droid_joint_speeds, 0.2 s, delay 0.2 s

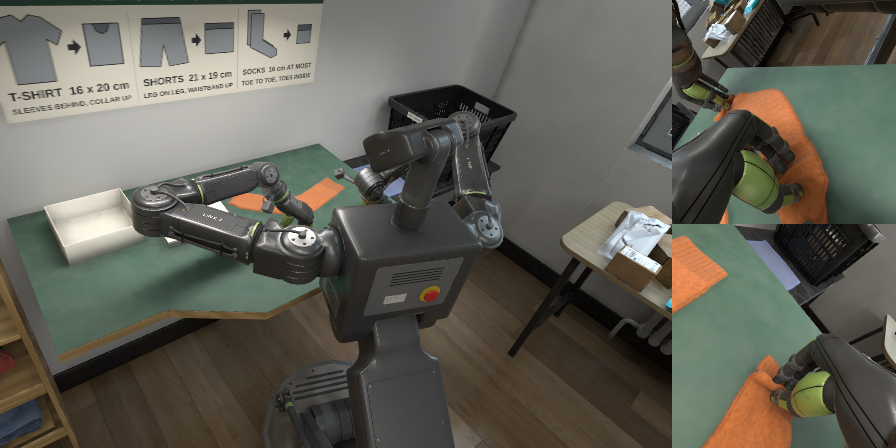R joints 116 18 -115 128 -96 95 -26, 365 -107 17, -1 1 -100, 65 -76 -1, 2, tips 15 38 126, 21 56 127, 4 53 126, -13 47 121, -28 49 110. L joints 94 62 -96 127 116 -59 -48, 308 136 16, 0 -1 -100, 25 97 0, 21, tips 15 -17 125, 21 -57 125, 4 -49 125, -13 -47 122, -28 -50 109. Torso joints 259. Base. Camera -576 443 820, 71 -34 -61, -31 -94 16

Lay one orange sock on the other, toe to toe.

[0.08, 0.02, 0.08, 0.01, 0.11, 0.05, -0.04, 1.00, 0.004, 0.097, -0.033, -0.004, -0.054, -0.015, -0.001, -0.001, -0.012, 0.000, 0.000, 0.000, 0.000, 0.000, 0.000, 0.08, -0.01, 0.08, 0.01, 0.08, -0.08, 0.06, 1.00, 0.012, -0.089, -0.054, -0.002, 0.056, -0.027, 0.005, 0.035, -0.017, 0.000, 0.005, 0.003, -0.001, 0.012, 0.000, 0.000, 0.000, 0.000, 0.00]
